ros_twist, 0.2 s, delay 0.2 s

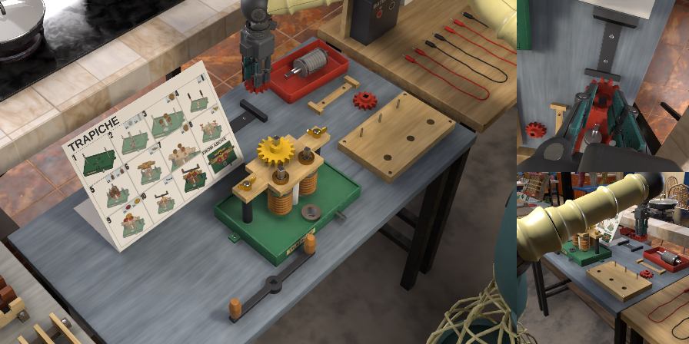R 946 -54 110, 1 0 -100, 98 -21 1, 30. Base. Camera 43 1128 1407, 40 -52 -75, -80 -60 0

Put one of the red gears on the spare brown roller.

twist: {linear: {x: -0.145, y: 0.146, z: 0.104}, angular: {x: 0.02, y: -0.01, z: -0.23}}
gripper: {position: 0.000}
cmd_vel: {linear: {x: 0.000, y: 0.000}, angular: {z: 0.00}}
